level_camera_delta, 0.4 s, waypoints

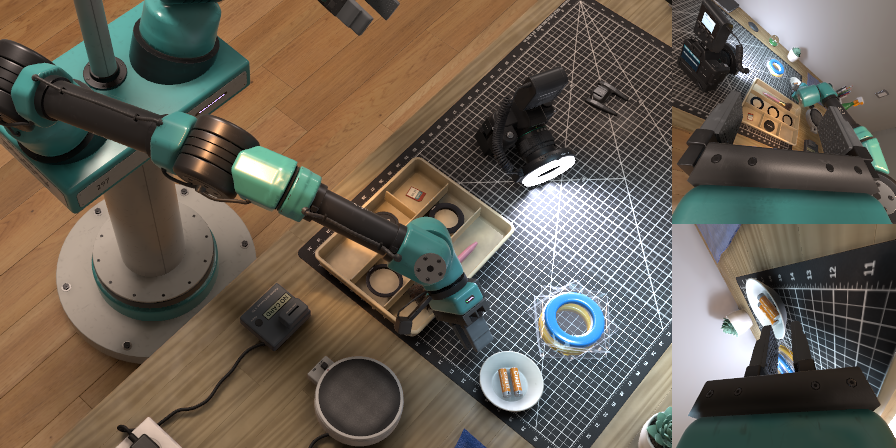R 303 1538 713, 50 63 -59, -41 78 48, 19. L 118 1243 1168, 73 28 -63, -48 -44 -76, 94. Camera 1590, 4 85 52, 100 -4 0

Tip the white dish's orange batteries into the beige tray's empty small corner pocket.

R522521480502501498500 L500500500
